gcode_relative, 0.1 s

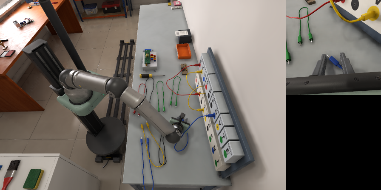R 690 206 832, -6 82 -58, 100 7 0, 33. Base. Camera 809 -284 1710, -39 48 -79, 84 53 -10

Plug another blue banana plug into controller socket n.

G91 G1 X0.2 Y1.1 Z-2.0 A0.0 B0.0 C2.0 S35.8
